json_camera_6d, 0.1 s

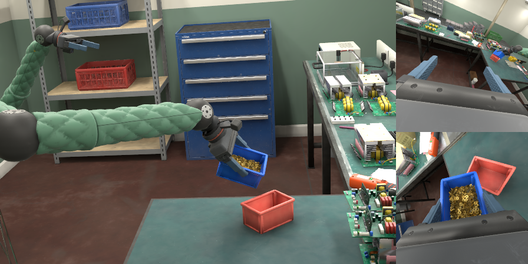R 138 86 1563, 67 64 38, -21 65 -73, 82. L -444 -349 2215, 95 26 -18, -24 22 -94, 110. Camera 761, -8 -94 -32
{"right": {"position": [0.138, 0.086, 1.563], "rotation": [0.716, -0.402, -0.571, -0.212, 0.654, -0.727], "gripper": 0.082}, "left": {"position": [-0.444, -0.349, 2.215], "rotation": [0.208, -0.938, -0.277, -0.243, 0.224, -0.944], "gripper": 0.110}}

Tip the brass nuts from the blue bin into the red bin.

{"right": {"position": [0.139, 0.087, 1.560], "rotation": [0.749, -0.313, -0.584, -0.230, 0.704, -0.672], "gripper": 0.072}, "left": {"position": [-0.444, -0.349, 2.215], "rotation": [0.206, -0.939, -0.276, -0.243, 0.224, -0.944], "gripper": 0.110}}
